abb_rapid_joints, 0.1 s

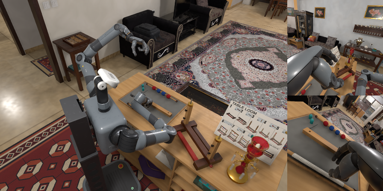R joints 66 16 -78 107 30 -84 87, 446 190 109, -3 6 -100, 95 31 -1, 24, tips 17 26 123, 25 67 124, 6 67 125, -13 40 67. L joints 58 111 -17 98 164 -75 16, 429 253 582, -23 -71 -66, -87 45 -18, 54, tips 17 -11 123, 27 -82 125, 6 -82 124, -13 -40 67. Torso joints 570. Base. Camera -154 -751 1223, 39 64 -66, 86 -51 2
T_ROB_R: MoveAbsJ [65.7,16.2,-78.3,107.5,29.8,-84.0,86.9], vmax, fine, tool0;
T_ROB_R: g_MoveTo 24.2;
T_ROB_R: Set_thumb [16.6,26.4,123.4];
T_ROB_R: Set_index [25.4,67.3,124.4];
T_ROB_R: Set_middle [5.6,66.9,124.6];
T_ROB_R: Set_ring [-13.1,40.2,66.9];
T_ROB_L: MoveAbsJ [58.3,111.5,-17.5,97.5,163.8,-74.9,15.7], vmax, fine, tool0;
T_ROB_L: g_MoveTo 54.3;
T_ROB_L: Set_thumb [17.1,-11.4,123.4];
T_ROB_L: Set_index [26.8,-82.2,124.9];
T_ROB_L: Set_middle [5.6,-82.4,124.3];
T_ROB_L: Set_ring [-13.1,-40.1,66.7];
Set_torso [570.1];
Set_base [0.0,0.0,0.0];

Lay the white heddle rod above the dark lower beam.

T_ROB_R: MoveAbsJ [64.0,13.1,-81.5,103.4,26.4,-81.0,88.2], vmax, fine, tool0;
T_ROB_R: g_MoveTo 23.8;
T_ROB_R: Set_thumb [16.3,26.8,124.0];
T_ROB_R: Set_index [25.1,67.4,124.4];
T_ROB_R: Set_middle [5.6,67.0,124.7];
T_ROB_R: Set_ring [-13.1,40.2,67.0];
T_ROB_L: MoveAbsJ [58.3,111.4,-17.4,97.6,163.6,-74.8,15.9], vmax, fine, tool0;
T_ROB_L: g_MoveTo 54.7;
T_ROB_L: Set_thumb [17.2,-11.5,123.4];
T_ROB_L: Set_index [26.4,-81.8,124.9];
T_ROB_L: Set_middle [5.6,-81.8,124.4];
T_ROB_L: Set_ring [-13.1,-40.2,66.7];
